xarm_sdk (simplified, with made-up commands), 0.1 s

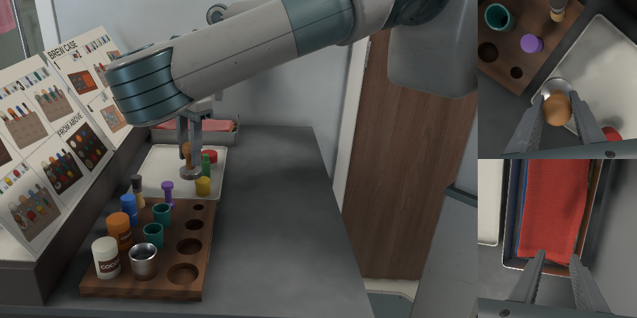R 733 104 143, 0 0 -100, 75 -66 0, 39. L 434 420 121, 0 0 -100, 100 7 0, 38. Base. Camera -319 894 571, 68 -57 -46, -64 -77 1
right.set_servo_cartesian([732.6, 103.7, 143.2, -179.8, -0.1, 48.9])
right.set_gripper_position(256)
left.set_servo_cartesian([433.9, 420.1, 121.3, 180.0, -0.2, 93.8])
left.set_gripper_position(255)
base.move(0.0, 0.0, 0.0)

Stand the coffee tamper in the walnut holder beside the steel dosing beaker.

right.set_servo_cartesian([732.7, 103.3, 143.0, -179.8, -0.2, 48.9])
left.set_servo_cartesian([377.0, 445.6, 122.1, 180.4, -0.2, 93.8])
left.set_gripper_position(3)
base.move(0.3, 0.0, 0.0)
